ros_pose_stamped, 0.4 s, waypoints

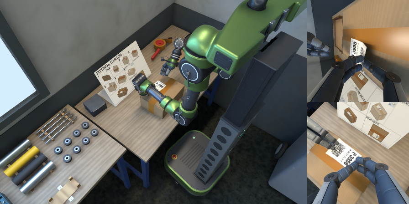R 467 -5 202, 31 35 -88, 75 -66 0, 0, tips 0 -6 145, 12 3 147, -12 3 146. L 455 106 154, 13 -78 -61, -10 61 -79, 0, tips 0 19 144, 12 5 145, -12 5 144. Base. Camera -245 797 1368, 41 -41 -82, -70 -71 1
right_pose: {position: {x: 0.4668, y: -0.0054, z: 0.2018}, orientation: {x: -0.884, y: -0.401, z: -0.221, w: 0.100}}
right_gripper: {position: 0.0000}
right_thumb: {thumb_x: 0.0000, thumb_y: -0.0061, thumb_z: 0.1449}
right_index: {index_x: 0.0115, index_y: 0.0032, index_z: 0.1465}
right_middle: {middle_x: -0.0115, middle_y: 0.0032, middle_z: 0.1463}
left_pose: {position: {x: 0.4551, y: 0.1063, z: 0.1539}, orientation: {x: -0.072, y: 0.896, z: -0.437, w: 0.036}}
left_gripper: {position: 0.0000}
left_thumb: {thumb_x: 0.0000, thumb_y: 0.0192, thumb_z: 0.1436}
left_index: {index_x: 0.0115, index_y: 0.0048, index_z: 0.1446}
left_middle: {middle_x: -0.0115, middle_y: 0.0047, middle_z: 0.1442}
base: {forward: 0.0000, left: 0.0000, turn_left: 0.000}

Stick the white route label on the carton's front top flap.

right_pose: {position: {x: 0.4649, y: 0.0045, z: 0.1891}, orientation: {x: -0.883, y: -0.401, z: -0.220, w: 0.100}}
right_thumb: {thumb_x: 0.0000, thumb_y: -0.0043, thumb_z: 0.1443}
right_index: {index_x: 0.0115, index_y: 0.0016, index_z: 0.1459}
right_middle: {middle_x: -0.0115, middle_y: 0.0015, middle_z: 0.1457}
left_pose: {position: {x: 0.4554, y: 0.1067, z: 0.1539}, orientation: {x: -0.071, y: 0.895, z: -0.438, w: 0.035}}
left_gripper: {position: 0.0001}
left_thumb: {thumb_x: 0.0000, thumb_y: 0.0165, thumb_z: 0.1426}
left_index: {index_x: 0.0115, index_y: 0.0077, index_z: 0.1434}
left_middle: {middle_x: -0.0115, middle_y: 0.0074, middle_z: 0.1435}
base: {forward: -0.0001, left: 0.0002, turn_left: 0.000}
